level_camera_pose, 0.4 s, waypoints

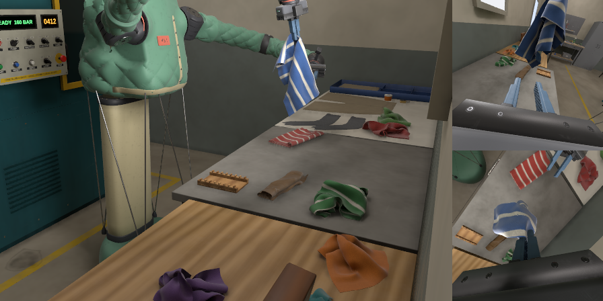R 264 108 1668, 23 97 9, 85 -25 46, 3. L 366 294 1865, -28 22 -93, -96 0 29, 29. Base. Camera 1393, 1 32 95, 100 -2 0
R566527667523597509585475546003 L592573716472522407404500529029 B500500500

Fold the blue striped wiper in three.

R565525667516598512571480568005 L592575716470514406405500530029
